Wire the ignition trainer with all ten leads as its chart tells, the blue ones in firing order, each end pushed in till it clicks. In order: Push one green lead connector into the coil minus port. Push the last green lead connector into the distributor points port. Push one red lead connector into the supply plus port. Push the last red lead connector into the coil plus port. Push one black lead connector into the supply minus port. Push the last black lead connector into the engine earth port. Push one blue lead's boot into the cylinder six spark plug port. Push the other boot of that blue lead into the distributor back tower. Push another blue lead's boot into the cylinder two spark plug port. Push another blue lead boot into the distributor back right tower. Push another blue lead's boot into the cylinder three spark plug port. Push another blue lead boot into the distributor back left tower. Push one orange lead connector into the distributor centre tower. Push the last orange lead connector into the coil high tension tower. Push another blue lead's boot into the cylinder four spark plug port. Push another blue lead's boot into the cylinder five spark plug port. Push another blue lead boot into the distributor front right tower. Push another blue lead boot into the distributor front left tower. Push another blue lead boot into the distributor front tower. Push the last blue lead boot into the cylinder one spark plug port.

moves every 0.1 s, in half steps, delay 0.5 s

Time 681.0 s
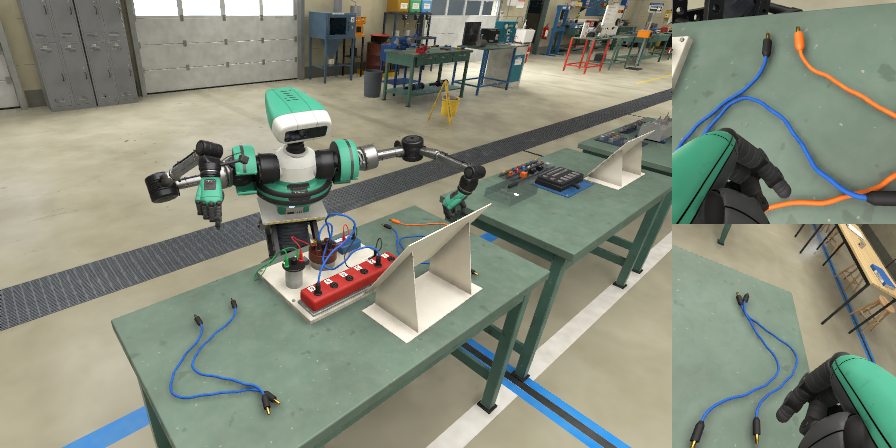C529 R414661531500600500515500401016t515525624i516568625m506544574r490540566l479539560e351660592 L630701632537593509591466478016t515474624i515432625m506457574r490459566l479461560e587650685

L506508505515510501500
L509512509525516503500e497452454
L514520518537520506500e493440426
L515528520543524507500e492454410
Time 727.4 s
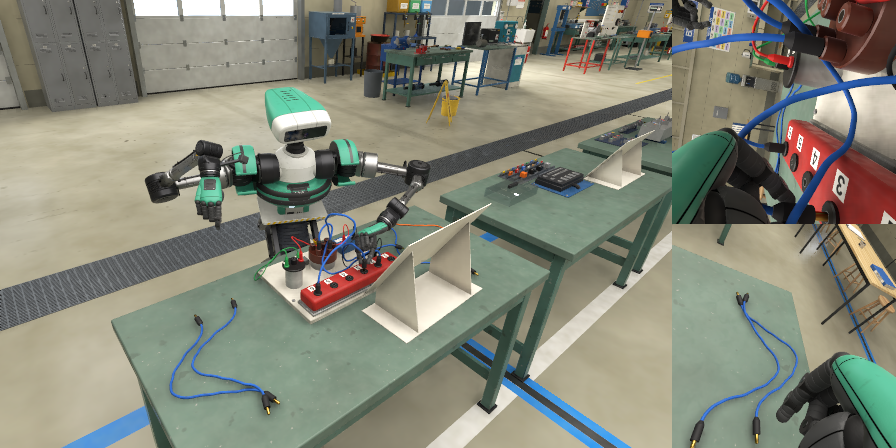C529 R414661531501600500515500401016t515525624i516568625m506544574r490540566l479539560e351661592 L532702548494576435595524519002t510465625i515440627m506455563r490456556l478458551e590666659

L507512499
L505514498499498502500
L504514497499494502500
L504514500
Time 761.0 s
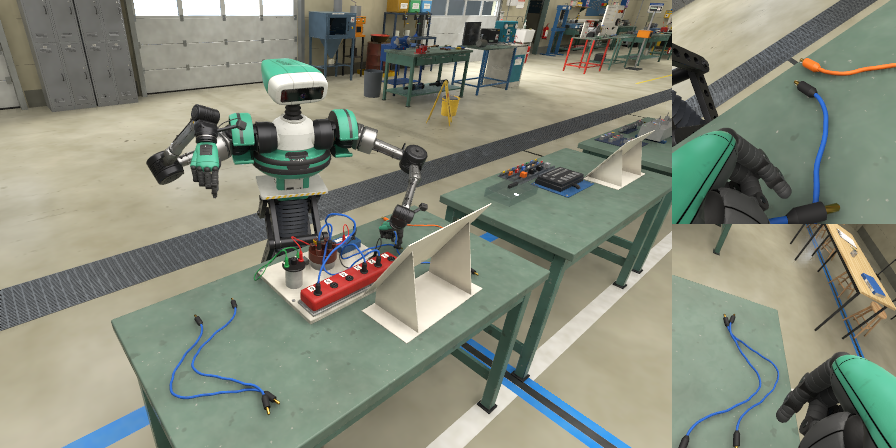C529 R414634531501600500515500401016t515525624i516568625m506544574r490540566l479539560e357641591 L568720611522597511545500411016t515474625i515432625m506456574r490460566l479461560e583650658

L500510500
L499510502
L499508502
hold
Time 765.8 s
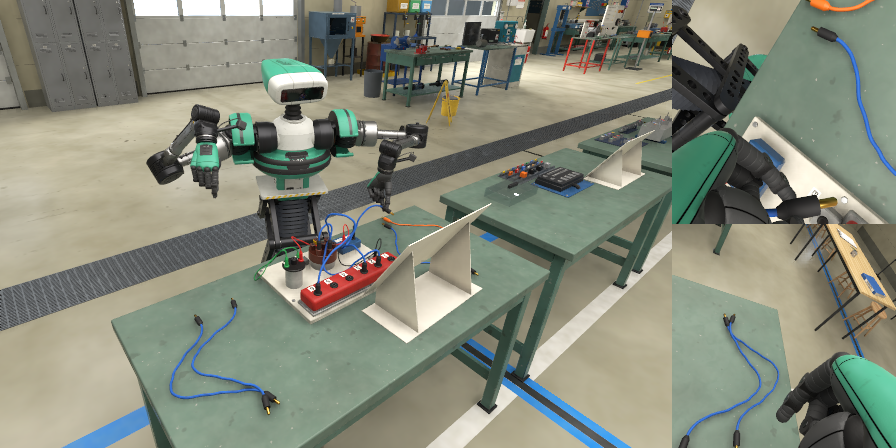C529 R414634531501600500515500401016t515525624i516568625m506544574r490540566l479539560e357641591 L548676601508581442537443426002t516464624i518439625m507455563r490457556l478458550e588632681

L431478463488502539500
L437488466493500543500t506480492
L443500471499496544500
L450514474505494542500
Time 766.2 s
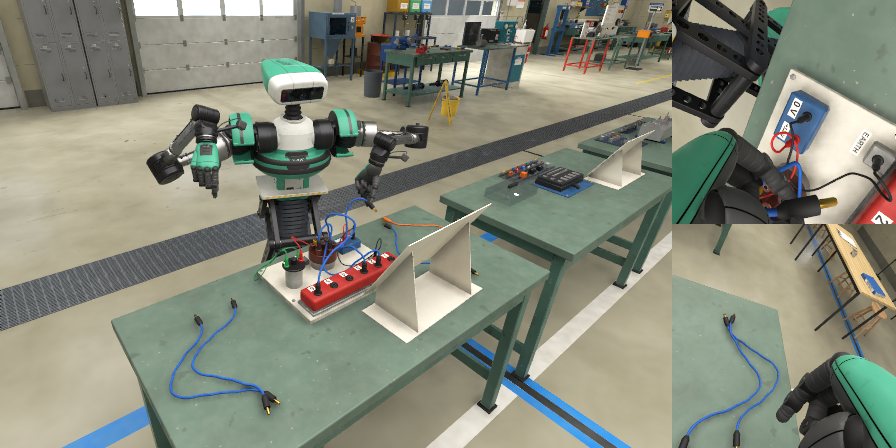C529 R414634531501600500515500401016t515525624i516568625m506544574r490540566l479539560e357641591 L532668593488569429545440434002t516464624i518439625m507455563r490457556l478458550e588632678

L458532476512490541500
L466546479517488539500
L470560484521488534500
L477570487525488532500e493530481
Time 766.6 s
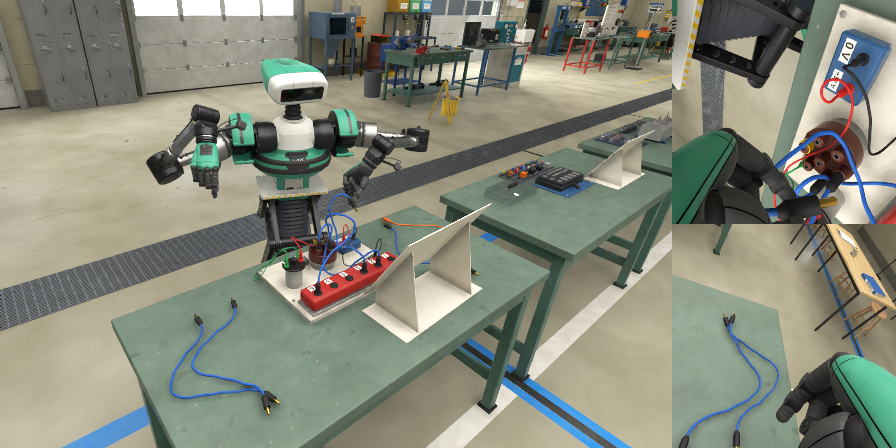C529 R414634531501600500515500401016t515525624i516568625m506544574r490540566l479539560e357641591 L517665585470560426561453437002t516464624i518439625m507455563r490457556l478458550e588635673

L485572491525490523500e495524482
L490564493520494514500
L495550496514496507500
L498534499509498504500t499479492i501521492
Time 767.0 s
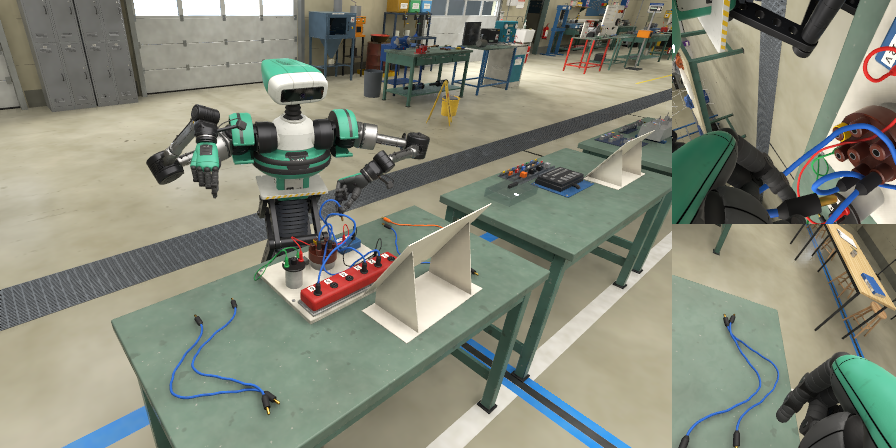C529 R414634531501600500515500401016t515525624i516568625m506544574r490540566l479539560e357641591 L509674581459558430576479439002t517464624i518439625m507455563r490457556l478458550e587641669

L498518499
hold
hold
hold
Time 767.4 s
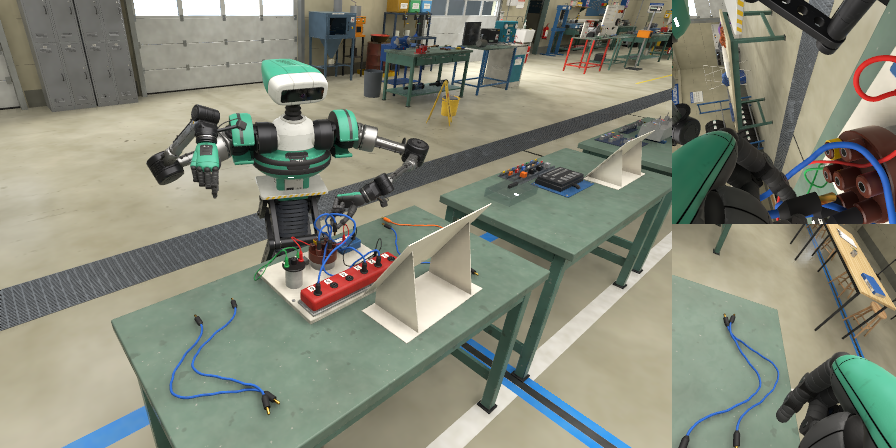C529 R414634531501600500515500401016t515525624i516568625m506544574r490540566l479539560e357641591 L506688580456564437581498441002t518464624i518439625m507455563r490457556l478458550e586647666

hold
hold
hold
hold
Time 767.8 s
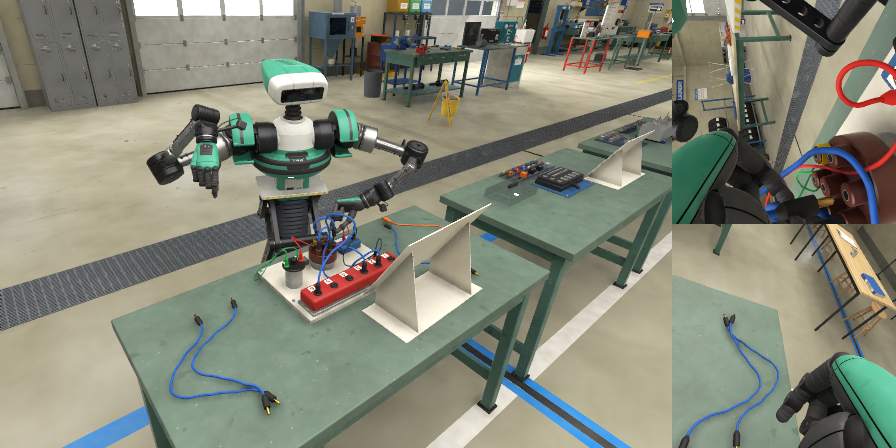C529 R414634531501600500515500401016t515525624i516568625m506544574r490540566l479539560e357641591 L506691580455564438581500441002t515464624i515440625m507455563r490457556l478458550e585648665

hold
hold
hold
hold
hold
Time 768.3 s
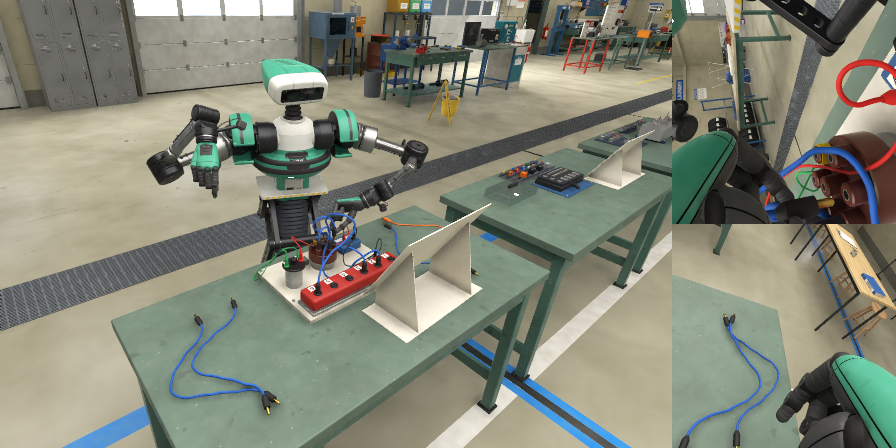C529 R414634531501600500515500401016t515525624i516568625m506544574r490540566l479539560e357641591 L506690580455564438581500441002t514464624i515440625m507455563r490457556l478458550e585648665

L499502502
L498504504499498497500
L496508503498498495500
L496510503497500496500
L496510503497500496500
L499510502
L500508500
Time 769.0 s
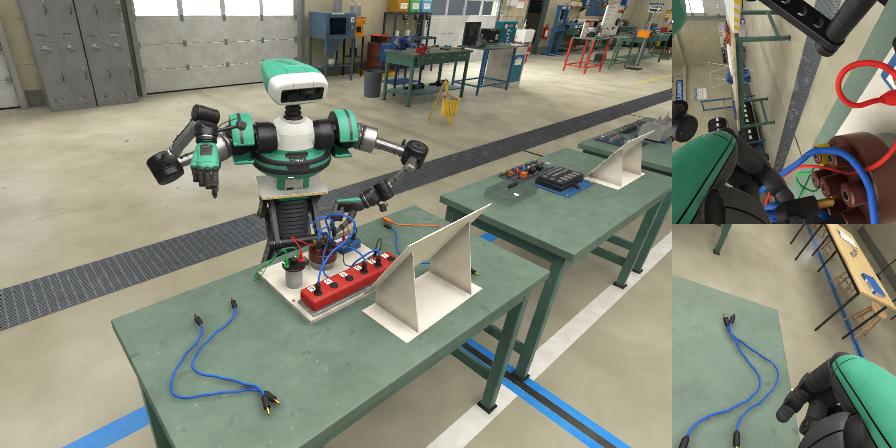C529 R414634531501600500515500401016t515525624i516568625m506544574r490540566l479539560e357641591 L506691580456564437581499442002t514464624i515439625m507455563r490457556l478458550e585647666

L500508500
L500508500
L500508500
L500506500
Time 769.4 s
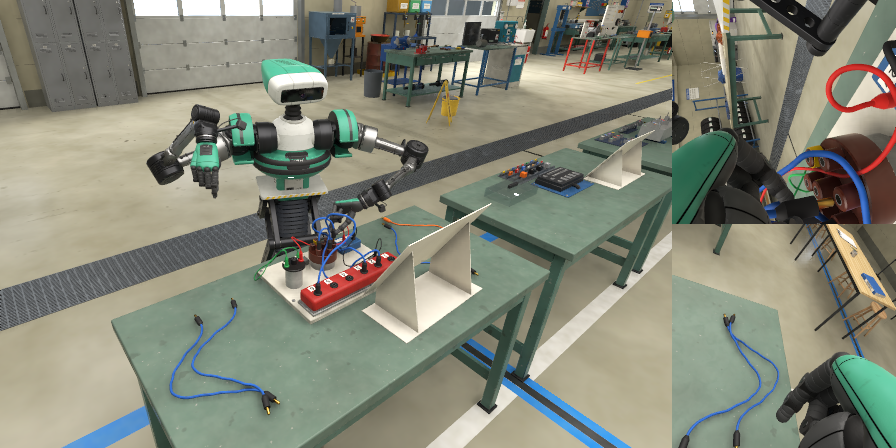C529 R414634531501600500515500401016t515525624i516568625m506544574r490540566l479539560e357641591 L506693580458564436581496442002t514464624i515439625m507455563r490457556l478458550e585648666

L501502498
L504500497
L504500495
L504502497
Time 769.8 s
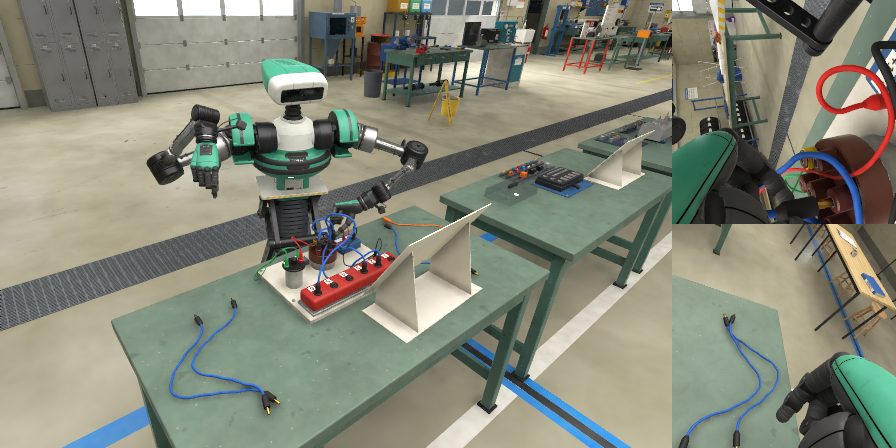C529 R414634531501600500515500401016t515525624i516568625m506544574r490540566l479539560e357641591 L506695580458564436581496442002t514464624i515439625m507455563r490457556l478458550e585648666

L501504498
L501508498
L501508498
L503510499
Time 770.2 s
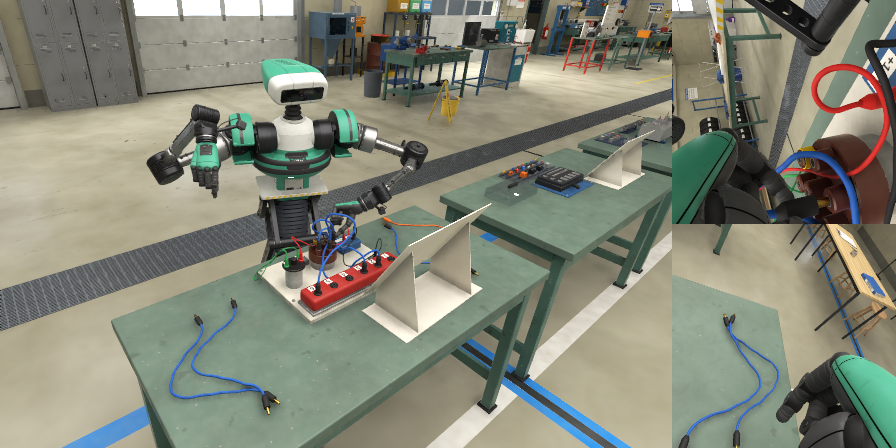C529 R414634531501600500515500401016t515525624i516568625m506544574r490540566l479539560e357641591 L506695580458564436581496442002t515464624i515439625m507455563r490457556l478458550e585649666

L503510499
L501510498
hold
hold
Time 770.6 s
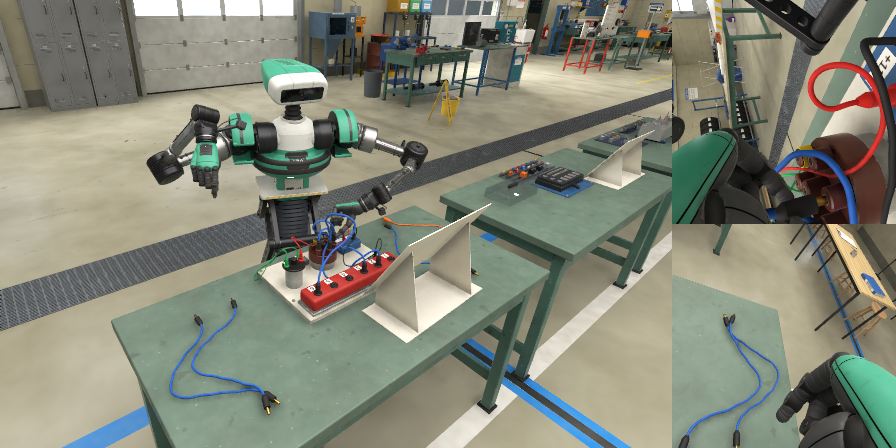C529 R414634531501600500515500401016t515525624i516568625m506544574r490540566l479539560e357641591 L506696580458564436581496442002t514464624i515439625m507455563r490457556l478458550e585649665

hold
L503504499500504500500t504470486i506530485l500500501
L504506497500510500500t505465482i507535481
L504508497498514499500t505464482
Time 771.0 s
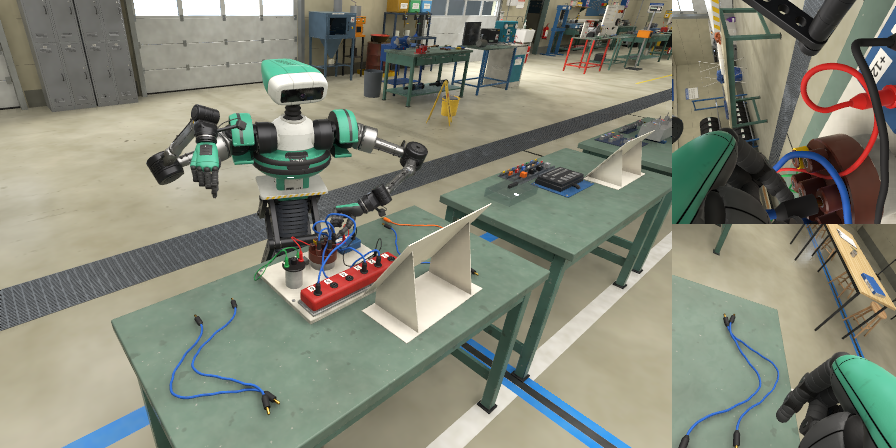C529 R414634531501600500515500401016t515525624i516568625m506544574r490540566l479539560e357641591 L506697580458564436581496442002t514464624i515439625m507455563r490457556l478458550e585649665

L504508497498516499500i507535481
L504510495501516498500
L504512495501516498500
L504512495501516498500
L504514495501516498500
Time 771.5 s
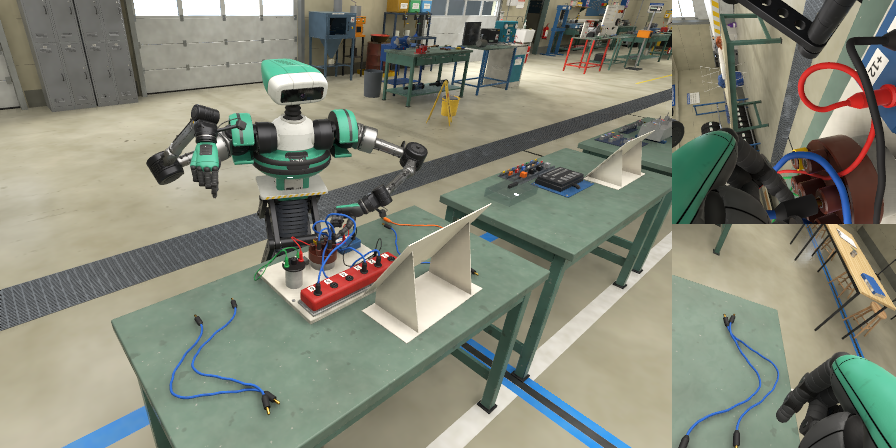C529 R414634531501600500515500401016t515525624i516568625m506544574r490540566l479539560e357641591 L506697580454564438578496438001t514464624i516439625m507455563r490457556l478458551e584650664

L504516495501516498500
L504516495501516498500
L505518494501516498500
L505520494499516497500
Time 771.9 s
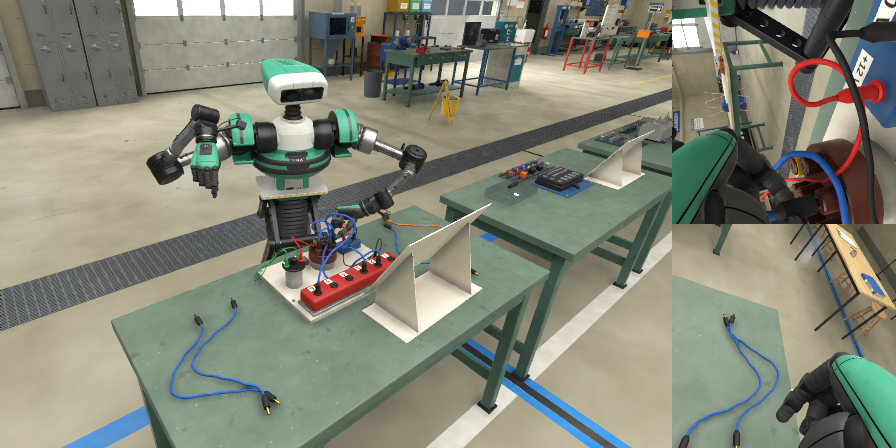C529 R414634531501600500515500401016t515525624i516568625m506544574r490540566l479539560e357641591 L506698580447564444570496429001t513463624i515439625m507455563r490457556l478458551e583652660

R502500496502500501500 L504520495499512497500
L503520495501506498500e495500487
L504518495
L504520495
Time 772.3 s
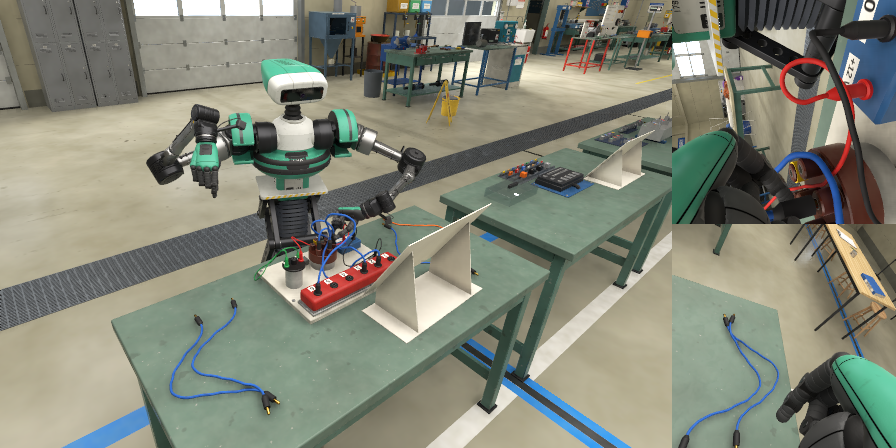C529 R414634531501600500515500401016t515525624i516568625m506544574r490540566l479539560e357641591 L506698580441564451561496421001t512463624i515439625m507455563r490457556l478458551e581654656

hold
hold
hold
L504510497t504481493i504519493
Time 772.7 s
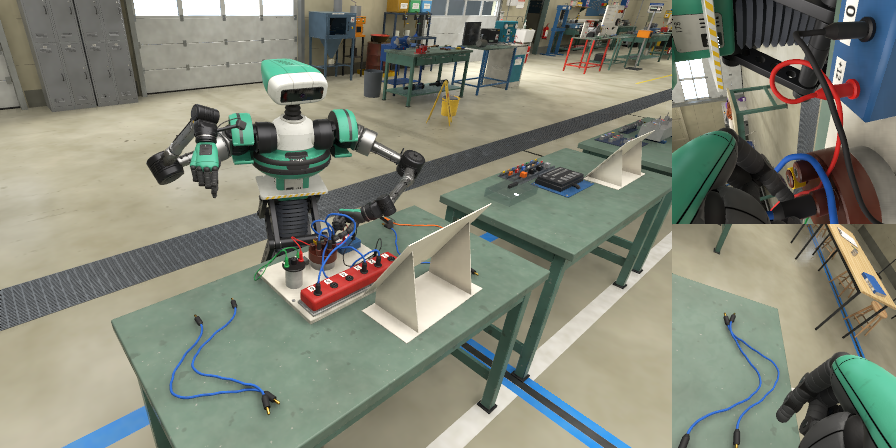C529 R414634531501600500515500401016t515525624i516568625m506544574r490540566l479539560e357641591 L506699580437564455555496417001t512463624i515439625m507455563r490457556l478458551e581654653

L504500497499500497500t501500500i500501500
L504500497t500501500i500499500
L504502497t499502500i499499500
Li499499499
Lt500503500i500499500
